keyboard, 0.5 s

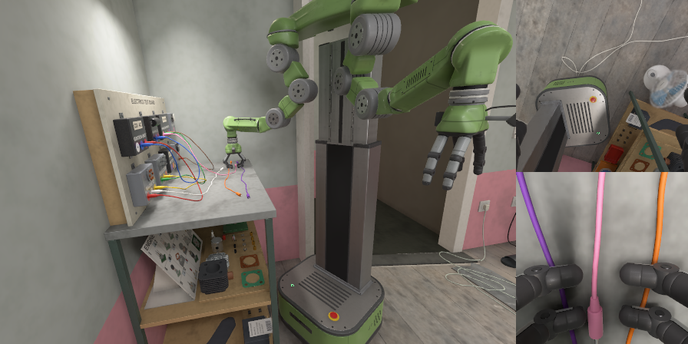R -159 351 1315, 0 100 0, -99 0 -15, 25, tips 18 -21 131, 18 21 130, -18 21 130, -18 -21 130. L 422 179 491, 0 100 0, -86 0 -51, 126, tips 18 74 147, 18 -74 147, -18 -74 147, -18 74 147. Base. Camera 1199, -2 28 96, 100 7 0

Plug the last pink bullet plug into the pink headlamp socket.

R> f1 x10 thumb 0 5 0 index 0 -6 0 middle 0 -5 0 ring 0 6 0
